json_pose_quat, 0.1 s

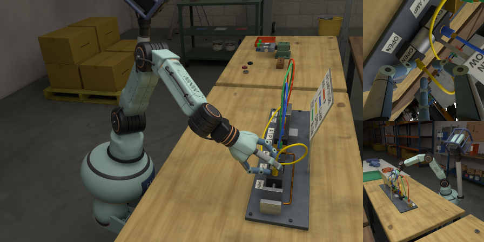R 590 -279 92, 74 20 -64, 62 17 77, 41, tips 0 -26 147, 26 15 146, -25 15 146. Base. Camera 639 -1170 706, -30 84 -46, 95 30 -8
{"arm": {"position": [0.590, -0.279, 0.092], "rotation": [0.258, 0.552, 0.719, 0.335], "gripper": 0.041, "thumb": [0.000, -0.026, 0.147], "index": [0.026, 0.015, 0.146], "middle": [-0.025, 0.015, 0.146]}, "base": [0.000, 0.000, 0.000]}

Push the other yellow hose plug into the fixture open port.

{"arm": {"position": [0.586, -0.280, 0.093], "gripper": 0.038, "thumb": [0.000, -0.027, 0.147], "index": [0.024, 0.014, 0.147], "middle": [-0.024, 0.014, 0.146]}}
